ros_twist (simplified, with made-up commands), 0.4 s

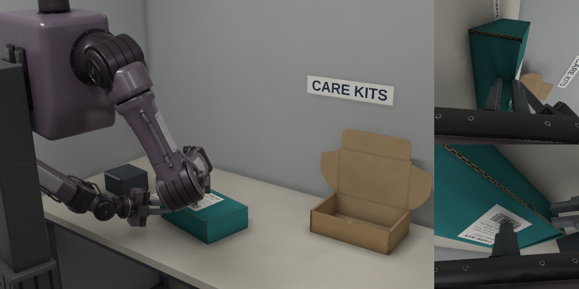R 445 22 89, 38 41 -83, -75 67 -1, 0. L 379 75 67, 94 -24 -23, 24 0 97, 14. Base. Camera -509 -1260 832, 60 73 -33, 77 -64 -3

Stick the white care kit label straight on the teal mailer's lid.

right_twist: {linear: {x: -0.042, y: -0.001, z: 0.001}, angular: {x: 0.00, y: 0.00, z: 0.00}}
right_gripper: {position: 0.000}
left_twist: {linear: {x: 0.000, y: 0.000, z: 0.000}, angular: {x: 0.00, y: 0.00, z: 0.00}}
left_gripper: {position: 0.014}
cmd_vel: {linear: {x: 0.000, y: 0.000}, angular: {z: 0.000}}
